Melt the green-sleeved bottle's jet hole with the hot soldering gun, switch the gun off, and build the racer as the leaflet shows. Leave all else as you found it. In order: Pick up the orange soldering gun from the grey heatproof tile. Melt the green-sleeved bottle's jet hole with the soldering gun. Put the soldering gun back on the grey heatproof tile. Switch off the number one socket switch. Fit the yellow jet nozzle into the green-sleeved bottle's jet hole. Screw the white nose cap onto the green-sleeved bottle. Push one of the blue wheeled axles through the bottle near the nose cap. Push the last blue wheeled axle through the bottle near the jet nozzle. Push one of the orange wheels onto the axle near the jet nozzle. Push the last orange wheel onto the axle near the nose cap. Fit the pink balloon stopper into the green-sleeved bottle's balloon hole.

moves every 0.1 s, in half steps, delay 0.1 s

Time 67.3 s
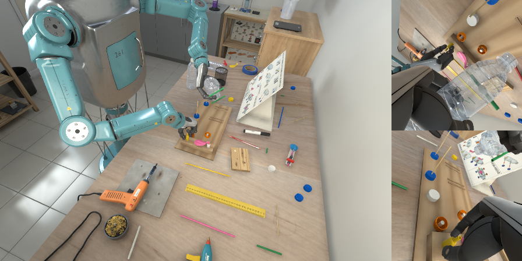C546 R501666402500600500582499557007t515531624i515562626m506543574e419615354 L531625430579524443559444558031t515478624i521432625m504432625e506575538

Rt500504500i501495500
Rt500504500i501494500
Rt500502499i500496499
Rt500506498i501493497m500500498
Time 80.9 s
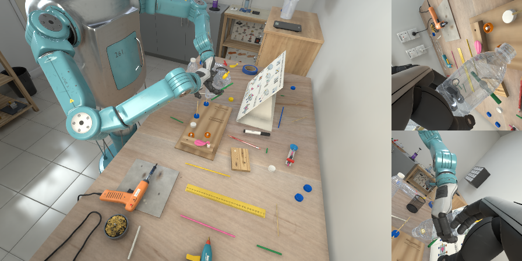C546 R515610413524589538551455573048t515515625i524577625m506578625e432602350 L537620433578550463553477582024t521473623i522433625m503435625e505574539

R489530503492516509500t500502500i500498500m500498500 L516486512491478527500
R490532507491516510500t500501500i500500499m500499500 L518484513491478527500
R493536510491518510500i500501500m501500500 L518486513490478529500
R495540514491518510500i500501500m500501500 L518486513490478529500
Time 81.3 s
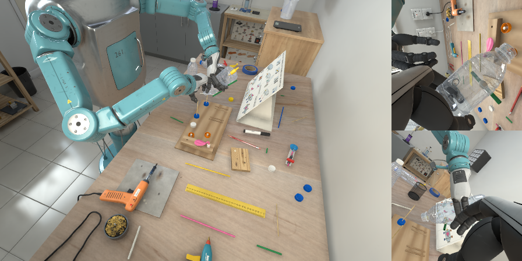C546 R512617414521593529563464569045t515516625i524576625m506576625e429603349 L540618436572563472541493591024t521473623i522433625m503435625e505573540

R497544519491516510500 L516488512491478527500
R497544521491516510500 L517490511491478527500
R497544521491518510500 L517494511491478527500
R497544521492518509500 L517494511490478529500
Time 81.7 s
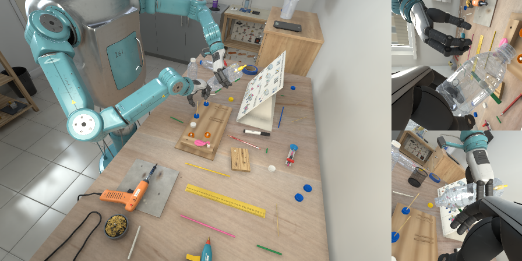C546 R511626417517596520573474563046t515516625i524577625m506577625e430606352 L544616439561576478526507596024t521473623i522433625m503435625e505572542

R497546521492516509500 L517496511490478529500
R498546520491516510500 L517498511491478527500
R498546520492518512500 L517498511491478527500
R498546520492518512500 L517498511491478527500
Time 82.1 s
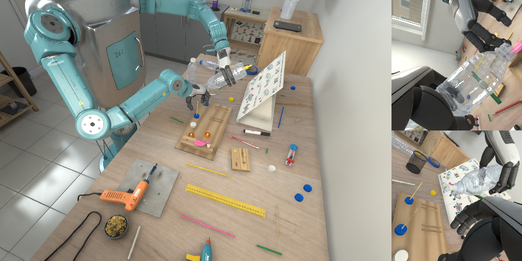C546 R511636421512599512582483554046t515516625i524577625m506577625e431610357 L547616442548586481507518598024t521473623i522433625m503435625e504572542

R497546521491516510500 L517498511491478527500
R497546521491516510500 L517498511490478529500
R498546520491516510500 L517498511490478529500
R499546518492516509500 L519498512491478527500
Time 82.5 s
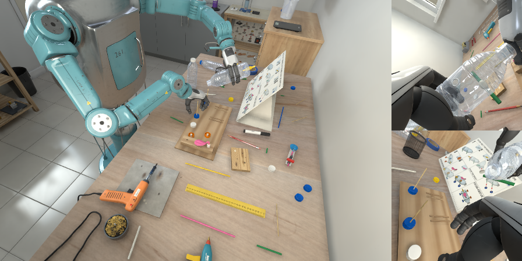C546 R510645425506600506589492545046t515516625i524577625m506577625e433614364 L549616444534592482489523597024t521473623i522433625m503435625e504573542

R498548517493514507500 L519498512491478527500
R498552511496508504500 L517500511490478526500
R500550506497504503500 L516500509491480524500
R500540503 L512500508494484519500e503496497
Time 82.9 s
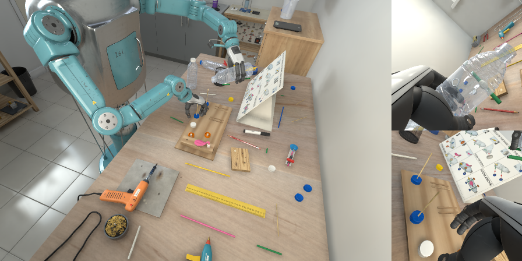C546 R509657428500600501593500537046t515516625i524577625m506577625e433618370 L553616446516596478466526591024t521473623i522433625m503435625e504573542

R500526500 L509500505496490513500e503494497
R500514500
hold
L500498500i499511497m501500500
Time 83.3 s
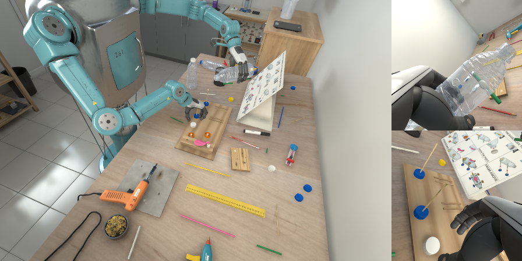C546 R509662428500600500593500536046t515516625i524577625m506577625e432620372 L554616447510597477459525588024t521473623i522433625m503435625e504573542

hold
hold
hold
R499510504
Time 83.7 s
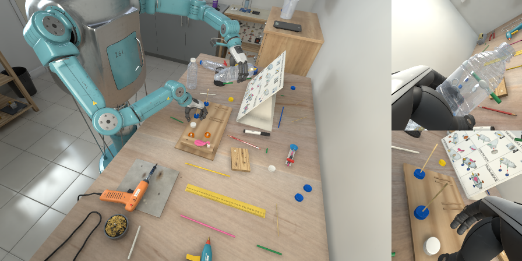C546 R509662428500600500593500536046t515516625i524577625m506577625e432620372 L554615447510597477459525588024t521473623i521434625m504435625e504573542

R498520509
R495532512500502500500
R495536512
R498532509
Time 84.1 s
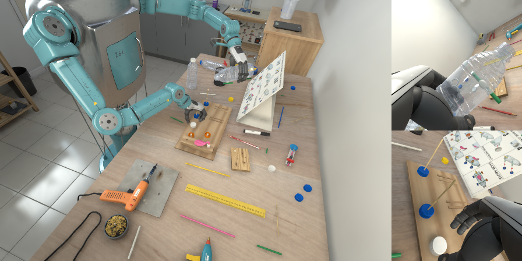C546 R509667430500600500593500536046t515516625i524577625m506577625e431621373 L554615447510597477459525588024t521473623i521434625m504435625e504573542

R499526504
R500522500e500500500
R500518500
R500514500
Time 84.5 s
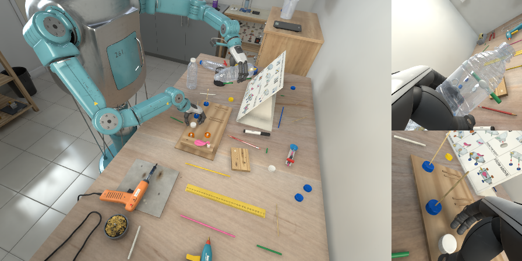C546 R508672431500600500593500536046t515516625i524577625m506577625e430622375 L554615447510597477459525588024t521473623i521434625m504435625e504573542

R500510500
R500504500
hold
hold
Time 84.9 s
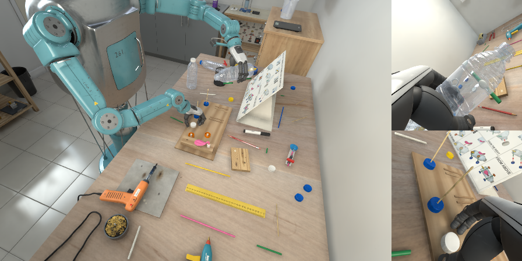C546 R508674431500600500593500535046t515516625i524577625m506577625e430622375 L554615447510597477459525588024t521473623i521434625m504435625e504573542

Rt500503500i500497500m500497500
Rt500505500i500495500m500495500
Rt500505500m500495500
Rt500505500i500495500m500495500
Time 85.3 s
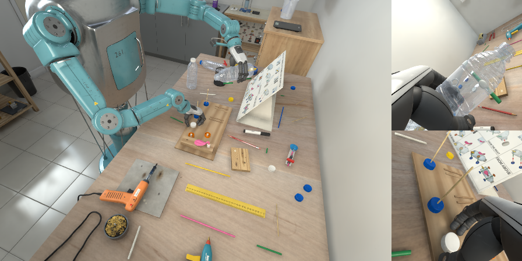C546 R508674431500600500593500535039t515519625i524574625m506574625e430623375 L554615447510597477459525588024t521473623i521434625m504435625e504573542

Rt500505500i500495500m500495500
Rt500505500i500495500m500495500
Rt500505500i500495500m500495500
Rt500505500i500495500m500495500
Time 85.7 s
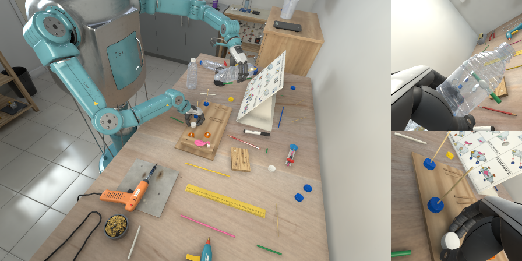C546 R508674431500600500593500535028t515525625i524568625m506568625e430623375 L554615447510597477459525588024t521473623i521434625m504435625e504573542

Rt500501500i500495500m500495500
Rt500504499i500499500m500499499
Rt500508498i499498499m500498499
Rt501513497i499497499m500497498
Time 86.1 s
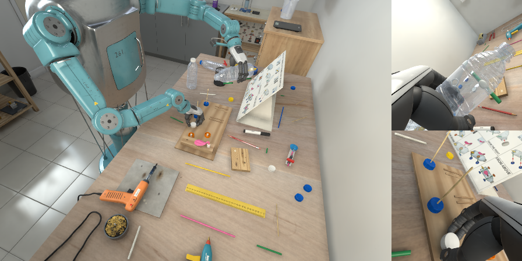C546 R508674431500600500593500535026t515525625i524565626m506565626e430622375 L554615447510597477459525588024t521473623i521434625m504435625e504573542

hold
Rt501512497i500494498m500494498
hold
hold
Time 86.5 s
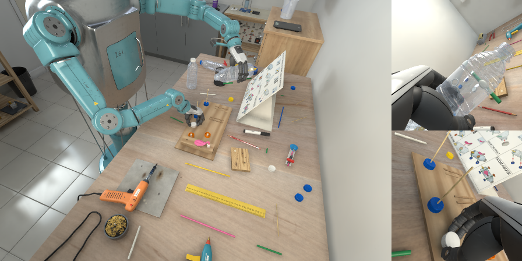C546 R508674431500600500593500535024t515527624i524566625m506566625e430623375 L554615447510597477459525588024t521473623i521434625m504435625e504573542

R500492500
R500482500
R500462500499500499500 L499500499
R500446500499498499500
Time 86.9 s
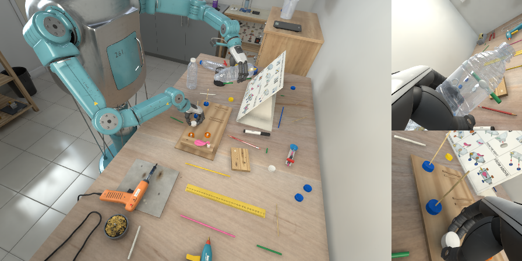C546 R508671431500600500593500536024t515527624i525566625m506566625e430622375 L554615447510597477459525588024t521473623i521434625m504435625e504573542

R500438500496494496500 L500500497
R500438500491490495500
R501450501487484491500
R500462503482478487500 L499498499
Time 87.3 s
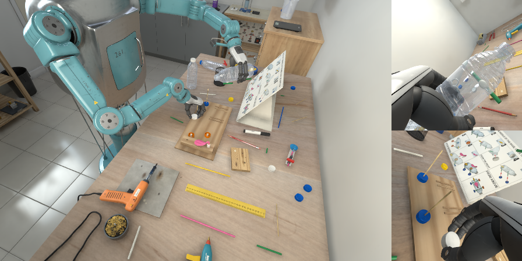C546 R509658431504600496591498541024t515527624i525566625m506566625e433620372 L554615447510597477459525588024t521473623i521434625m504435625e505573541

R500470500480476484500
R501472499480476484500 L500498497
R500476500478476485500 L500500497
R500474500478474485500 L500500497
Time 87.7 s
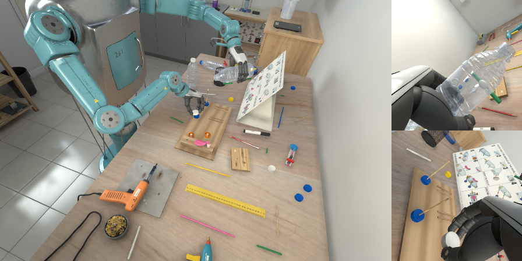C546 R509652431517597483582495556024t515527624i525566625m506566625e435616370 L554615446510597477459525588024t521473623i521434625m504435625e505573541

R500474500480474484500
R500474500480474484500
R500474500480476484500 L500500497
R500474500480476484500
